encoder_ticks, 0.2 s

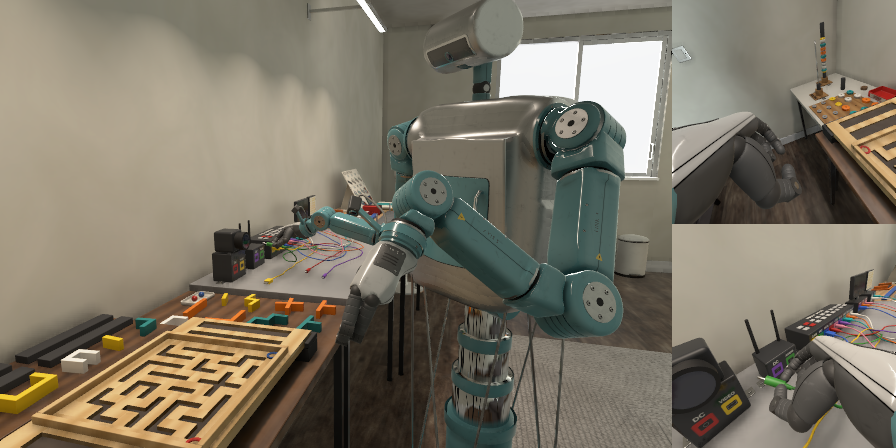R joints -11 11 58 103 10 -44 76, 279 -692 93, 76 -21 -62, -27 -96 0, 0, tips 18 35 107, 19 55 109, 7 45 62. L joints 30 20 -20 116 0 -99 77, 540 238 190, 32 -27 -91, -65 -76 0, 10, tips 17 -29 106, 17 -65 108, 7 -44 74. Torso joints 351. Base. Camera 810 702 436, -48 -86 -18, -87 49 0
1928,2176,2709,3221,2166,1552,2908,0,18,35,107,19,55,109,7,45,62,2393,2279,1825,3366,2046,927,2929,10,17,-29,106,17,-65,108,7,-44,74,351,0,0,2048

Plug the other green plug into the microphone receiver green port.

2010,2137,2742,3223,2019,1504,2952,0,20,57,92,24,34,93,7,45,62,2393,2279,1826,3366,2046,927,2929,10,17,-30,106,17,-64,108,7,-44,74,351,0,0,2048
